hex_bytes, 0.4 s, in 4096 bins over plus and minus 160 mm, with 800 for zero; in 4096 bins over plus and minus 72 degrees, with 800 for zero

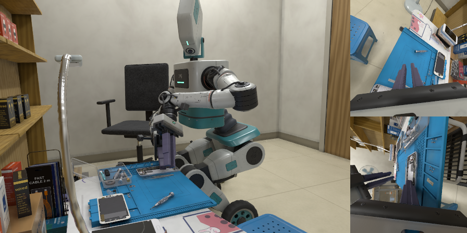R -61 355 998, 14 35 -93, -5 94 34, 0. L -30 302 872, 1 80 -60, -55 -50 -67, 16. Camera 373, -1 16 99, 100 3 0

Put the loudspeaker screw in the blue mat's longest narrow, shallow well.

800800800800800800FFF7716F77028F77A1677DFD
